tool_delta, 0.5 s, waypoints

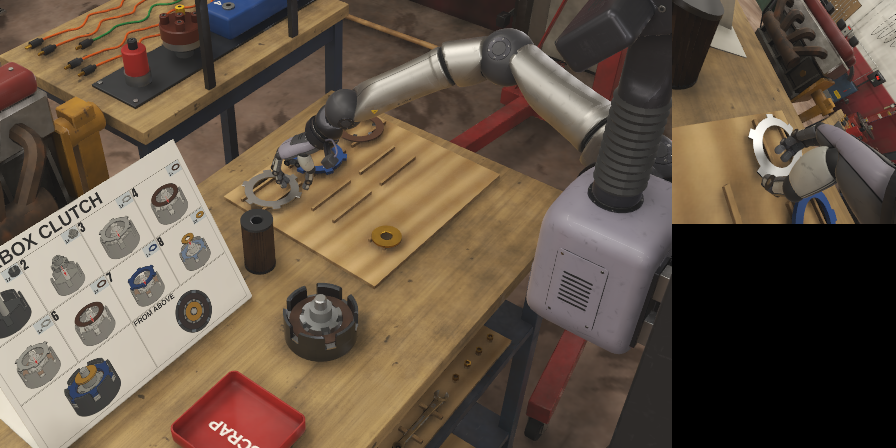R -77 1051 1277, 2 100 -1, -95 2 30, 28, tips 13 19 104, 20 60 105, 5 59 105, -8 34 56. Base. Camera 1938, 0 67 74, 100 0 0

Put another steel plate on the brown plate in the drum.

R500500518500500500499t500500500i500500500m500500500r500500500 B500500500
